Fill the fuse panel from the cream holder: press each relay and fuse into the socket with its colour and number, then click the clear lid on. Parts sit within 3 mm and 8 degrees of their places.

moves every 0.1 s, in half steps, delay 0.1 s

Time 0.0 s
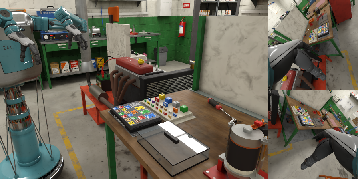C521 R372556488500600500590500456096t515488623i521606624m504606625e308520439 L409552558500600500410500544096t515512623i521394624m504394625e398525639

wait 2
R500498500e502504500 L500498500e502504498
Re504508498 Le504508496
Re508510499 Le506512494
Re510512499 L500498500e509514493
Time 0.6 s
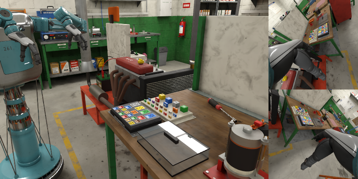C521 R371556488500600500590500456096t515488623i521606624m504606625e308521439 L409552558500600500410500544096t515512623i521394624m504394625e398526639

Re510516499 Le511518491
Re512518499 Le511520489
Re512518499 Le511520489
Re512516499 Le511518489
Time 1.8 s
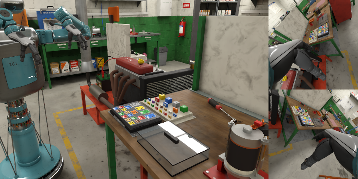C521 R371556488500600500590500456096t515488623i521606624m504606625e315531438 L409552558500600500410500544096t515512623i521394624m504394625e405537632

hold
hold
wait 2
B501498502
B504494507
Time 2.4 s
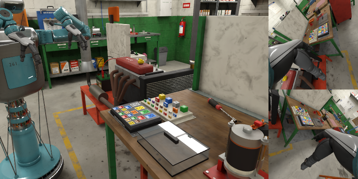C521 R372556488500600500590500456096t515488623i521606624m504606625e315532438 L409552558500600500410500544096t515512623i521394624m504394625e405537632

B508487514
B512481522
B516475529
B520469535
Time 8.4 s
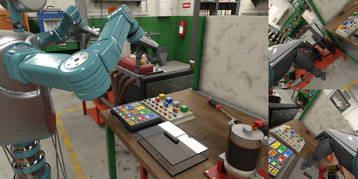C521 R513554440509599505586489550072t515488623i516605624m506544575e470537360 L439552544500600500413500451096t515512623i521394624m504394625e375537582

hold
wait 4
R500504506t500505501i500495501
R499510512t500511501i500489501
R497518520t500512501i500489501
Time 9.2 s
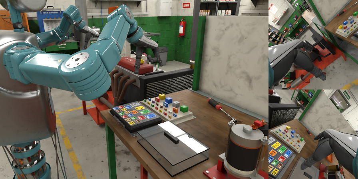C521 R513554440509599506586489550072t515488623i516605624m506544575e470537360 L439552544500600500413500451096t515512623i521394624m504394625e375537582

R494522528t500513500i500488500
R493530538t500512500i500487500
R493538542t500513500i500487500
R491540541t500513500i500487500
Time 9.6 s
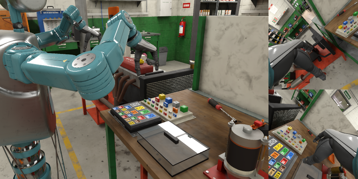C521 R512559446509599505586489550046t515505624i516588625m506544575e473539363 L439552544500600500413500451096t515512623i521394624m504394625e375537582

R491542539t500512500i500488500
R491544539t500510500i500488500
R493546538t500509500i500489500
R493546536t500509500i500489500
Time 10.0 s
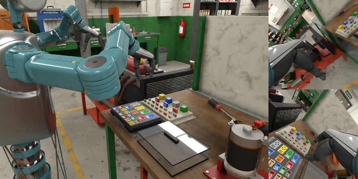C521 R510567454509599505586490550026t515518624i516574625m506544575e477542369 L439552544500600500413500451096t515512623i521394624m504394625e375537582

R494548534t500510500i499495500
R494548532t500506500i500495500
R494548530500502500500t500504500
R494546526t500503499i500495499
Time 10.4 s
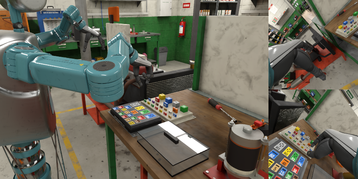C521 R508578462509599505586490550009t515530625i515563625m506544575e479546375 L439552544500600500413500451096t515512623i521394624m504394625e375537582

R496542524t502517495i503483494m500500497
R497536520t500503499i500497499m500500499
R497532516t501511496i502490496m500500498
R497528512t499494502i498509503m500500502
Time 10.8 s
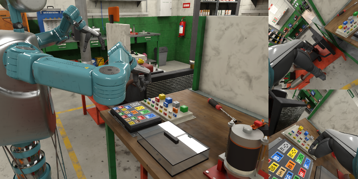C521 R507588468509599505587490549000t516539622i517552623m506544573e481551380 L439552544500600500413500451096t515512623i521394624m504394625e375537582

R497520508
R500514506
R500510504
hold
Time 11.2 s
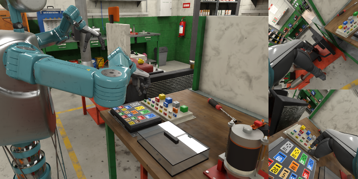C521 R507592469509599505587490549002t515535624i516559625m506544575e481553381 L439552544500600500413500451096t515512623i521394624m504394625e375537582

hold
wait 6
R502500498
hold
R500500500
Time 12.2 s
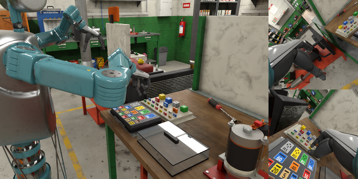C521 R507593470509599505587490549004t515533624i516560626m506544575e481553381 L439552544500600500413500451096t515512623i521394624m504394625e375537582

hold
R502500502
R514502507
R527508514
R548518526
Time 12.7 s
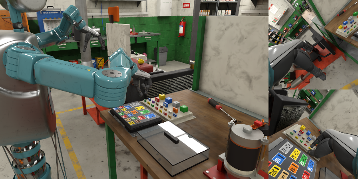C521 R508593470509599505587490549004t515533624i516560626m506544575e481553382 L439552544500600500413500451096t515512623i521394624m504394625e375537582

R566532535
R566550535498500500500
R556564530
R537570519500500502500
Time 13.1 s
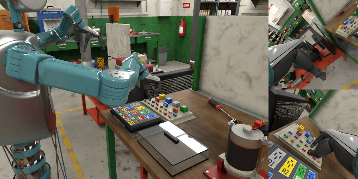C521 R520600477508600504587491549004t515533624i516560626m506544575e483556390 L439552544500600500413500451096t515512623i521394624m504394625e375537582

R517568509
R506552502
R500532500
R498514500
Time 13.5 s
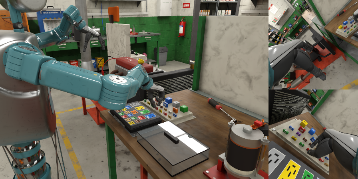C521 R526614479507600504587492549004t515533624i516560626m506544575e482562394 L439552544500600500413500451096t515512623i521394624m504394625e375537582

R500504500
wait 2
Rt500503500i501497500
Rt500505500i501495500
Rt500505500i501495500
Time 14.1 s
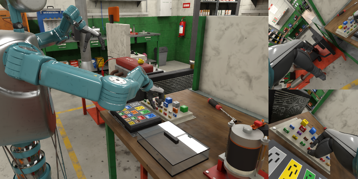C521 R525615479508600504587491549004t515533624i516560626m506544575e482562394 L439552544500600500413500451096t515512623i521394624m504394625e375537582

Rt500505500i500495500
Rt500504500i500494500
Rt500503499i500495498m500500499
Rt501508497i502491496m500500497
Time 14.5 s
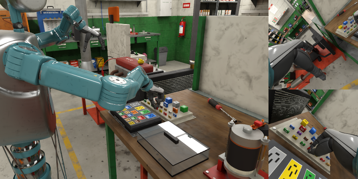C521 R525615479508600504587491549000t515538625i516555626m506544575e482562394 L439552544500600500413500451096t515512623i521394624m504394625e375537582

Rt501513494i502488494
Rt501513495i502489495m500500497
Rt501513495i502488495m500500497
Ri502488496m500500497
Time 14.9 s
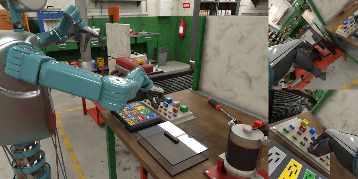C521 R525615479508600504587491549000t515539624i516554625m506544572e482562394 L439552544500600500413500451096t515512623i521394624m504394625e375537582

R500494500m500500497
R500486500
R500480500m500500497
R498476500
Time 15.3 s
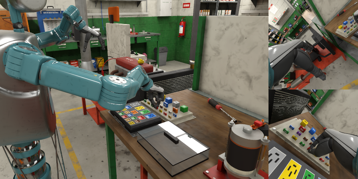C521 R525614479508600504587491549000t515539624i516554625m506544568e482562394 L439552544500600500413500451096t515512623i521394624m504394625e375537582

R488464499500502500500m500500497
R472454500
R442462500500504500500m500500497
R414478498498504500500
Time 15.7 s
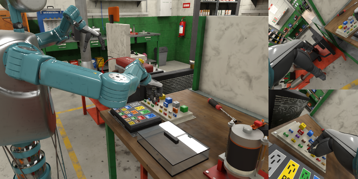C521 R524608479508600504587491548000t515539624i516554625m506544565e483559393 L439552544500600500413500451096t515512623i521394624m504394625e375537582

R398494496498506500500
R396500496
R396500496500504502500
R400502497500506502500
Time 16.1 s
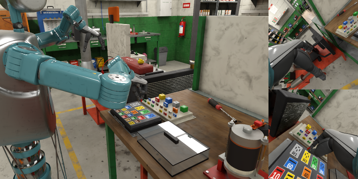C521 R505604479508600504589491545000t515539624i516554625m506544563e482560392 L439552544500600500413500451096t515512623i521394624m504394625e375537582

R410508497
R428514499498504500500
R458520501
R486524501
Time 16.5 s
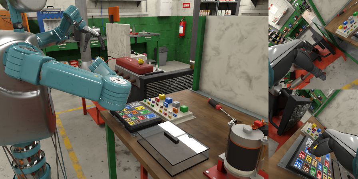C521 R485604478508600504590491542000t515539624i516554625m506544563e482564397 L439552544500600500413500451096t515512623i521394624m504394625e375537582

R500522500500500502500
R502516500
R500512500
R500510500
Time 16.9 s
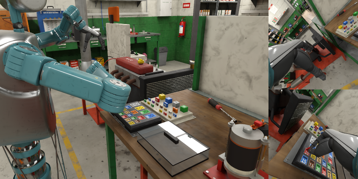C521 R482609478508600503591492541000t515539624i516554625m506544563e481566397 L439552544500600500413500451096t515512623i521394624m504394625e375537582

R500508498500500500500
hold
hold
Rt503515494i503484493m500501500
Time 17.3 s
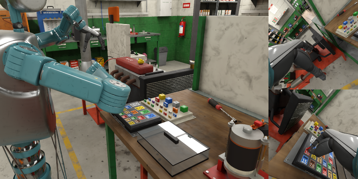C521 R482610478508600504591491541000t515539624i516554625m506544563e481566397 L439552544500600500413500451096t515512623i521394624m504394625e375537582

R498506500t504526489i505474487m500500501
R498510498t505532484i507468481
R498512498t505533483i507468481m500500499
R498514498i507467480
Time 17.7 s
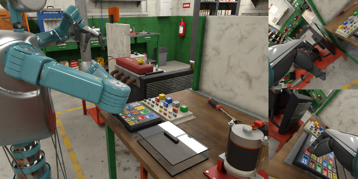C521 R481610478508600504591491541000t515540623i517554625m506545564e481566397 L439552544500600500413500451096t515512623i521394624m504394625e375537582

R498516498
R498518496
R496518496
R496520496
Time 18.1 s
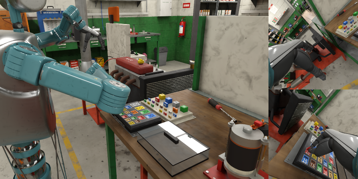C521 R481610478509600504591490541000t515541623i516554625m506545563e481567397 L439552544500600500413500451096t515512623i521394624m504394625e375537582

hold
R496522494
hold
hold
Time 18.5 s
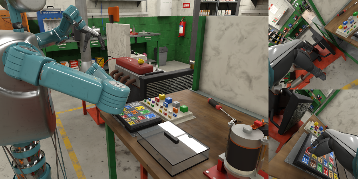C521 R481610478509599505591490541000t515541623i516554625m506545563e481567397 L439552544500600500413500451096t515512623i521394624m504394625e375537582

R498512498t503524489i505474487
R498502500t501509497i502491497
R500500500t500499500i500501500
Rt500499500
